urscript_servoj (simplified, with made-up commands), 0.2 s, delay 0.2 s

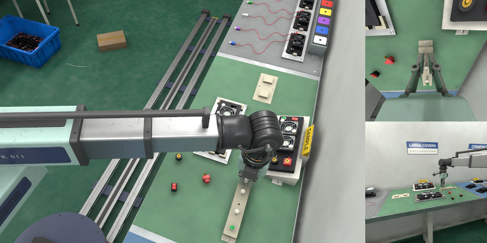R joints 66 88 117 117 0 -88 114, 336 -632 44, 0 0 -100, 0 -100 0, 10. Torso joints 601. Base. Camera -75 -612 796, 56 23 -79, 37 -93 0
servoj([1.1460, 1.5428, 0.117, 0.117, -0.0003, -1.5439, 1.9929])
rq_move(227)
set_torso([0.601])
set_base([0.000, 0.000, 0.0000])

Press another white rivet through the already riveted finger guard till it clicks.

servoj([1.0859, 1.6029, 0.116, 0.116, 0.0086, -1.6021, 2.0533])
rq_move(255)
